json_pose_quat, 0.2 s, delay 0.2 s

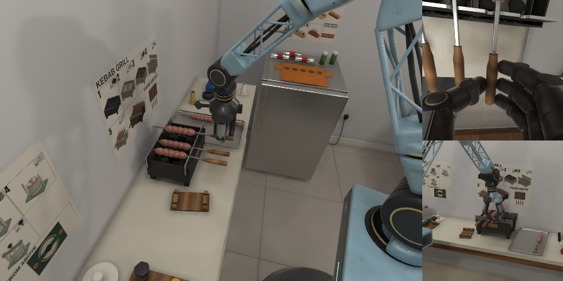R 627 -200 1022, -1 -11 -99, 28 -95 11, 11, tips 0 -20 175, 30 15 178, 0 15 178, -30 14 177. Base. Camera 350 505 1658, 31 -68 -66, -89 -45 4
{"arm": {"position": [0.627, -0.200, 1.022], "rotation": [0.056, 0.988, 0.140, -0.013], "gripper": 0.011, "thumb": [0.000, -0.020, 0.175], "index": [0.030, 0.015, 0.178], "middle": [0.000, 0.015, 0.178], "ring": [-0.030, 0.014, 0.177]}, "base": [0.000, 0.000, 0.000]}

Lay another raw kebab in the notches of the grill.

{"arm": {"position": [0.626, -0.193, 1.020], "rotation": [0.053, 0.988, 0.145, -0.010], "gripper": 0.000, "thumb": [0.000, 0.002, 0.165], "index": [0.030, 0.002, 0.173], "middle": [0.000, 0.002, 0.173], "ring": [-0.030, 0.004, 0.174]}}
